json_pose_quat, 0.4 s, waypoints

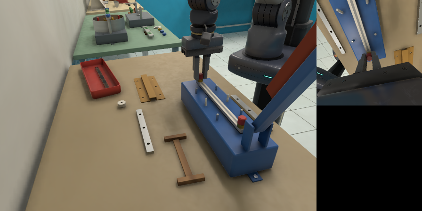R 477 0 103, 0 1 -100, 87 -49 0, 17. Base. Camera 983 391 399, -54 -65 -54, -74 67 -5
{"arm": {"position": [0.477, 0.000, 0.103], "rotation": [0.002, -0.862, -0.507, -0.003], "gripper": 0.017}, "base": [0.000, 0.000, 0.000]}

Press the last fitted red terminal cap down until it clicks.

{"arm": {"position": [0.476, 0.000, 0.104], "rotation": [0.001, -0.864, -0.504, 0.003], "gripper": 0.034}}
